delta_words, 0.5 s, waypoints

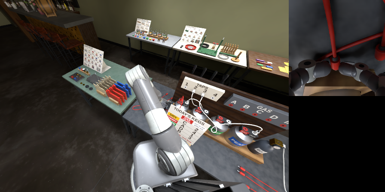R 237 891 542, 50 87 -4, 28 -11 95, 12, tips 0 -22 158, 30 99 174, 0 13 161, -30 94 176. Base. Camera 1669, 0 77 64, 100 0 0

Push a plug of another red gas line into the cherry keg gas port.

R down 5 away 1 tipnear 3 open 19t500493500i500525484m500513499r500523486 B500500500
